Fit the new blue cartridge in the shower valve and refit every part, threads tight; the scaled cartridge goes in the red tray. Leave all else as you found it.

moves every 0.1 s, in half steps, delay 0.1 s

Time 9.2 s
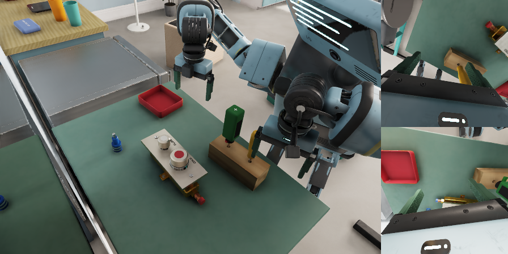C543 R508627424500600500586500449110e516581500 L560626349499600500414499551110e630584318

hold
R500496500e490510499 L500496500e497506497
R500484500e473522499 L500484500e493512496
R500470500e466522497 L500468500e488508497
R500458500e465514492 L500456500e487498501
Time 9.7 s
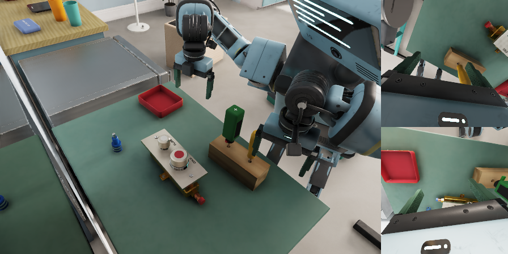C543 R508624424500600500586500449110e513583500 L560623349499600500414499551110e629585318

R500452500500500500500e468506489 L500452500498500501500e489490503
R500458500e475496491 L500458500e493484504
R500462500500500500500e481490493 L500462500e495480505
R502462501e482490491 L500462500e495480505
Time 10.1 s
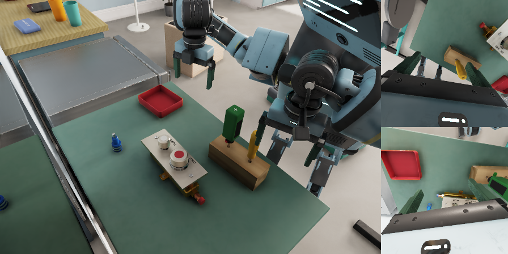C543 R508614424500600499586500449110e507584498 L560613349498600499414499551110e627583318

R502462501e482488491 L500460500e495478505
R500460500e482486489 L499458502e496474507
R498460499e482486489 L500460500e496476507
R500462500500500500500e483488487 L500462500e496476507
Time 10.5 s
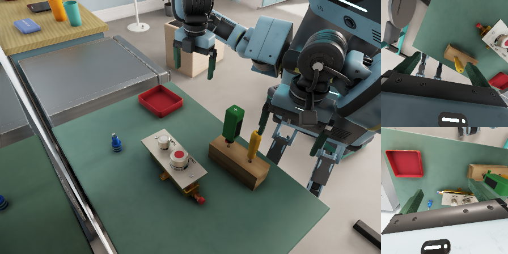C543 R508605424500600499586500449110e503582496 L560604349498600499414499551110e626578319

R500462500e481490484 L500464500e498478508
R500468500e483490485 L500468500e498482508
R501478498e490484491 L501478498e498490508
R499492498502500499500e494494492 L499494498502500499500e496508505
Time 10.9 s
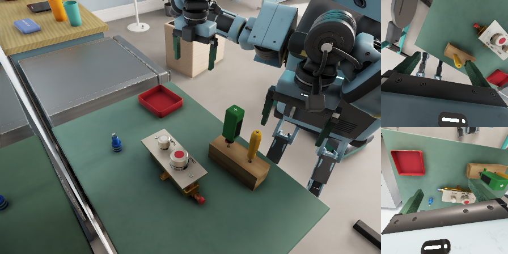C543 R508598424500600499586500449110e499579493 L560596349498600499414499551110e626573321

Re495500495 L498504499e493514502
hold
hold
hold
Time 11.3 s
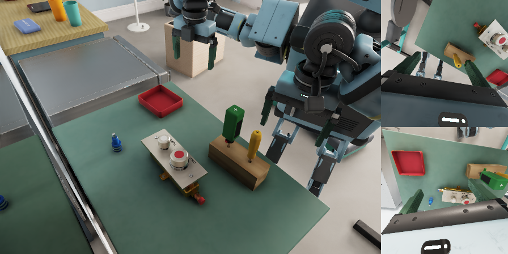C543 R507597424500600500586500449110e498578492 L559596349499600501414499551110e625574322

hold
B500498498
B501494494
B502488489
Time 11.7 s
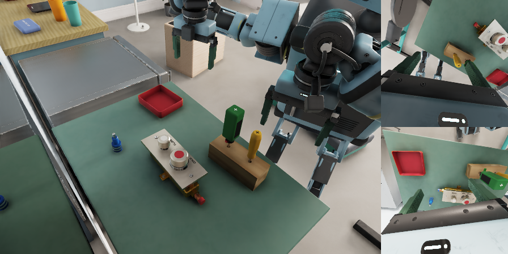C543 R507597425500600500586500448110e498578492 L559596349499600501414499552110e624574322

B503483484
B504479480
B504475476
B505471472
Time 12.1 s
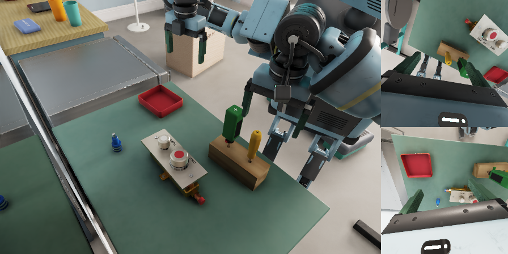C543 R499597434500600500583500444110e495578501 L547596356499600501417499556110e613574325

B505468469
B505465467
B506464466
B506464466
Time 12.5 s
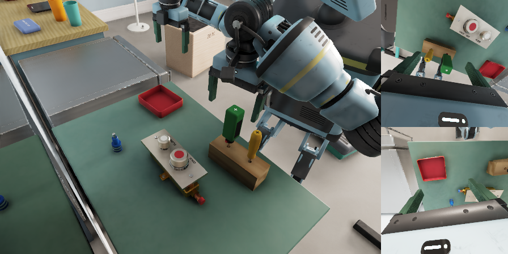C543 R485597455500600500576500435110e487578524 L524596373499600501424499565110e584574335

B505464466
B505465466
B505466468
B505468470
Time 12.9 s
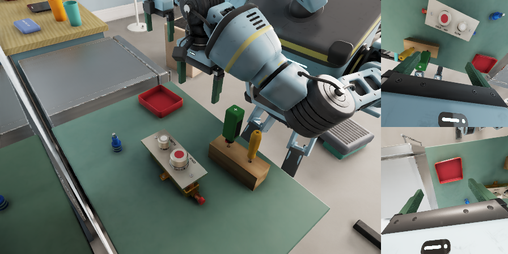C543 R476597474500600500570500428110e484578539 L507596388499600501430499572110e566574344

B505472473
B504476476
B503480480
B503484485
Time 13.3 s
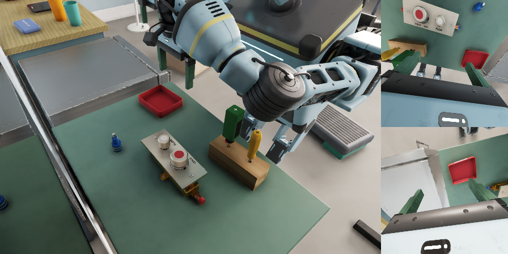C543 R468597491500600500564499423110e482578557 L492596403499600501436499577110e547574355

B502489490
B501494495
hold
hold
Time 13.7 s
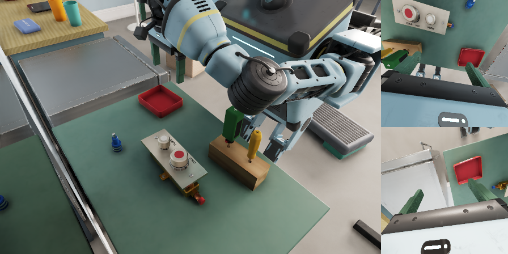C543 R466597497500600500562499421110e482578564 L488596408499600501438499579110e540574360

hold
L500500500
hold
hold
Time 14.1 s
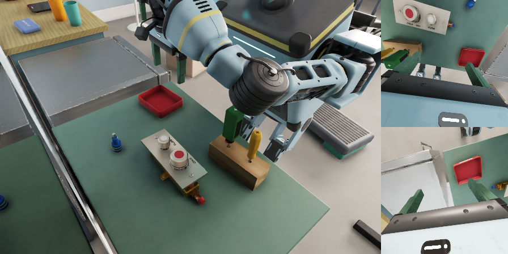C543 R466597497500600500562500421110e482578563 L488596408499600501438499578110e540574360

hold
L519504491500498500494e515496477
L543510481500498500483e529490454
L566514471500498500500e550478433
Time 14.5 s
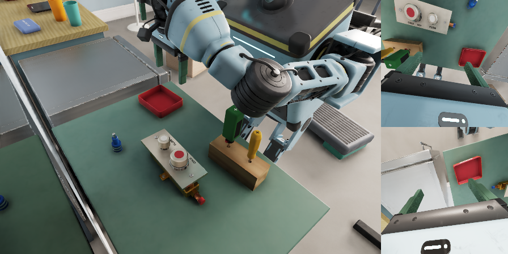C543 R466597497500600500562500421110e482578563 L491597407499600501437499578097e541574358

L583516463500496500488e567460425
L590518459500494500500e579454424
L592520459501494498491e584456430
L592520459501494498500e581476440
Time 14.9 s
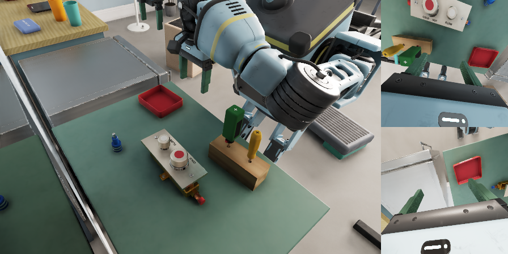C543 R466597497500600500562499421110e482578564 L511601398499600500435499576072e559565339

L592518459501494498500
L590520459499494498500
L586518460
L569514469501498498500
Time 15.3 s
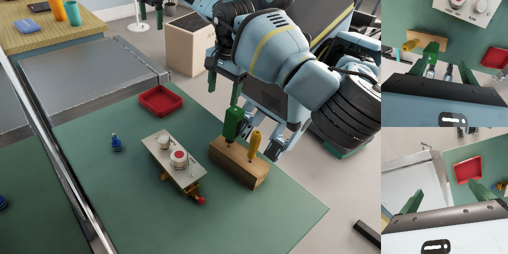C543 R466597497500600500562500421110e482578564 L529605390499600500432500573072e572565330

L547510480501496498500
L524504490
hold
hold
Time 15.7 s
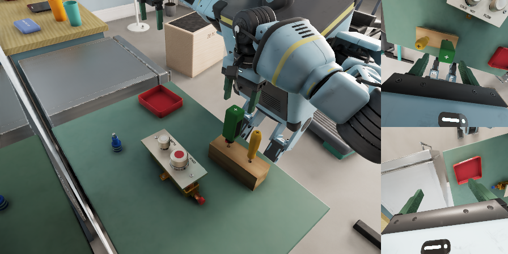C543 R466597497500600500562500421110e482578564 L538607386500600500430500572072e582568324

hold
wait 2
R499502498
R497502495499504498500
R494504490495508496500e493510496
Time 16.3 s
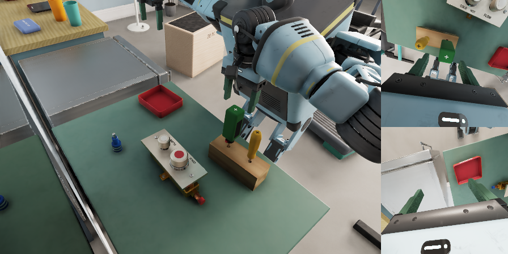C543 R466597497500600500562500421110e481578563 L537607386500600500430500572072e582568324

R490508483491510495500
R486510475490512493500 L500500500
R486512469489516489500
R482514460487520486500e466538474
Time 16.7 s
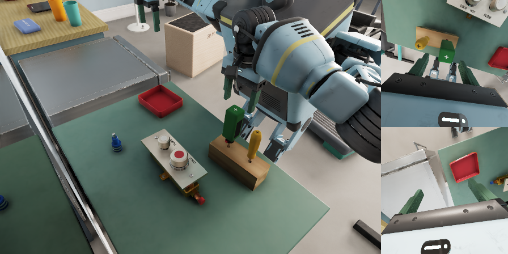C543 R464599493504600494556493417110e479581562 L538607386500600500430500572072e582568324

R482516451487522486500e465538468
R483516443488524484500e463538461
R482516437489524480500e461538454
R481516426491526479500e459534447
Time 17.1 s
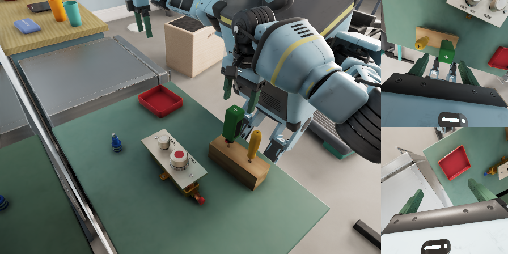C543 R461602483514598483540479411110e471590554 L537607386500600500430500572072e582568324

R484516417494526478500e456534436
R490514410496526478500e456530426
R494514403500528477500e459524422
R500512394505528476500e460516412
